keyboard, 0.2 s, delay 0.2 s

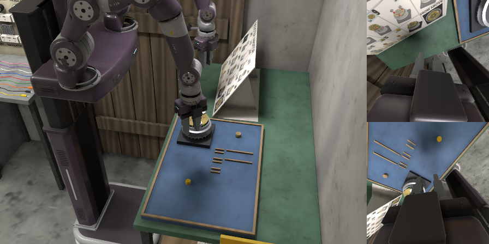R 10 809 925, 1 100 1, -87 1 -49, 29. L 77 796 1320, -1 100 0, -74 -1 -68, 22. Base. Camera 1849, -1 65 76, 100 2 0

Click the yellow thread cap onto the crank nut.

R> a5 f12 s30 q12
